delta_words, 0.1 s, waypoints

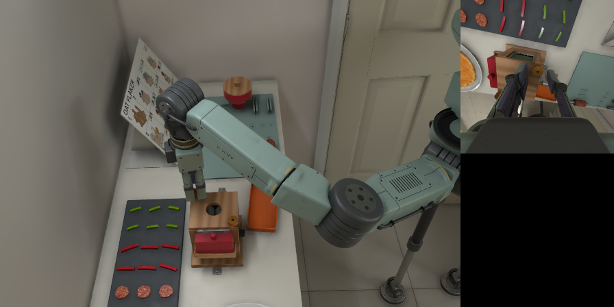R -123 802 664, 0 100 0, -18 0 98, 36. Camera 1728, -4 73 69, 100 5 0

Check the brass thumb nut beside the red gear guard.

R right 51 up 35 near 47 ccw 19
